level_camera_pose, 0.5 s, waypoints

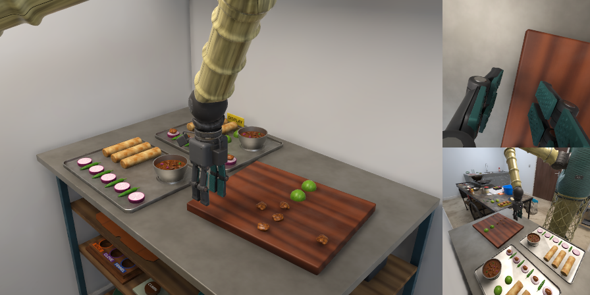R -31 547 889, 0 100 0, 71 0 71, 45. Base. Camera 639, 0 43 90, 100 0 0
R492637472500600500571500571045 B500500500

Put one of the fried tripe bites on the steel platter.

R524641456500600500569500572045
